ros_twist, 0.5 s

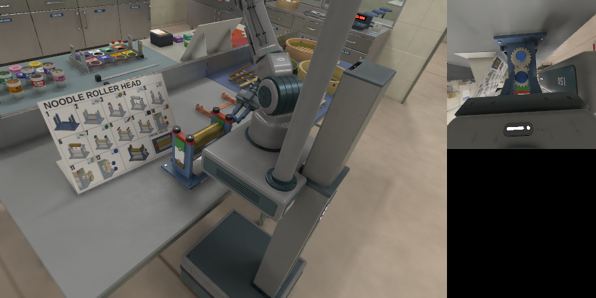R 256 -77 127, 2 86 -50, -100 1 -2, 26. Base. Camera -248 714 717, 44 -64 -63, -76 -64 12

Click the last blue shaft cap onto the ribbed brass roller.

twist: {linear: {x: 0.001, y: 0.013, z: 0.000}, angular: {x: 0.01, y: 0.02, z: -0.01}}
gripper: {position: 0.000}
cmd_vel: {linear: {x: 0.000, y: 0.000}, angular: {z: 0.000}}
